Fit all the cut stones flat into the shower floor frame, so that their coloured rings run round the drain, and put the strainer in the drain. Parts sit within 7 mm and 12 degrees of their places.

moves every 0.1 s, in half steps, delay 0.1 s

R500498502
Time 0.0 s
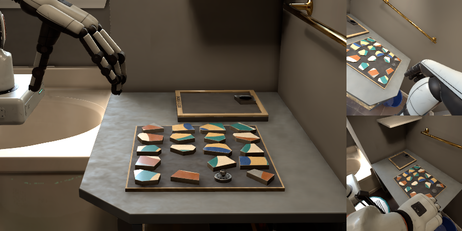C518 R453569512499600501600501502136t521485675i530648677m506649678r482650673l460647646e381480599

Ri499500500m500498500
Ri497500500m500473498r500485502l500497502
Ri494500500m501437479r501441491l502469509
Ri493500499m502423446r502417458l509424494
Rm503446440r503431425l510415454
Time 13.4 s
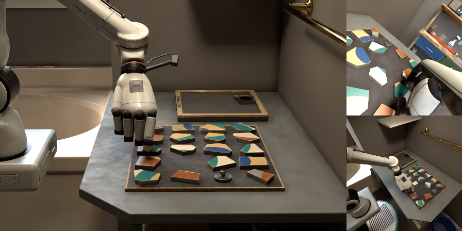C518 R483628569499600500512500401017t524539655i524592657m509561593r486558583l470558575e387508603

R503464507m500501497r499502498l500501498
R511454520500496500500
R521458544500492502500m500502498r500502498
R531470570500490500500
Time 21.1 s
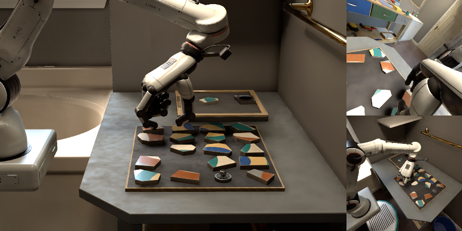C518 R494616573500600501403500476029t523531655i523602657m509562605r486557594l470555585e427522596

R459508394498564502500
R467514414500550502500
R477520440500536500500
R486522463498522500500
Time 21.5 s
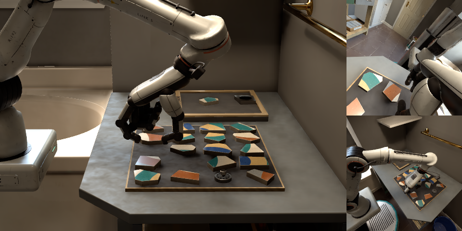C518 R486619552499600501402499520029t523531655i523602657m509562605r486557594l470555585e428525584

R490516484
R494504497498502500500
hold
hold
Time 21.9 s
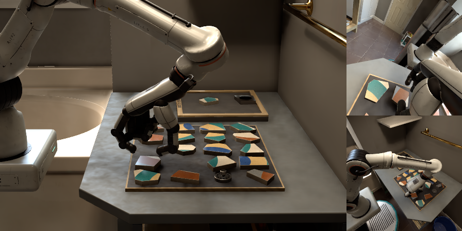C518 R485622549499600500404499527029t523531655i523602657m509562605r486557594l470555585e428525583

hold
hold
R500500502
hold
hold
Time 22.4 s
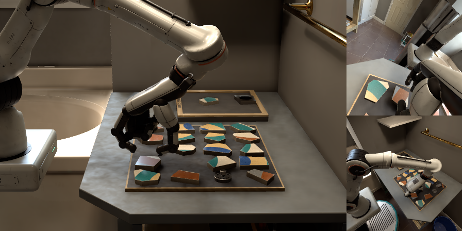C518 R485622549499600500404499527029t523531655i523602657m509562605r486557594l470555585e428525583

hold
R500508500
R500518500
R500524500
R498522500
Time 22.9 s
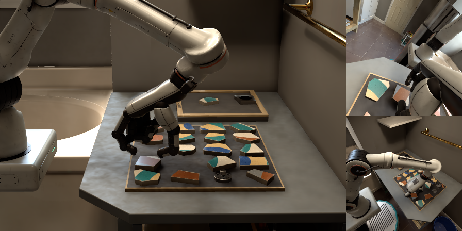C518 R486625549499600500404499527029t523531655i523602657m509562605r486557594l470555585e430526582

R498514500
R498506500
R498502502
hold
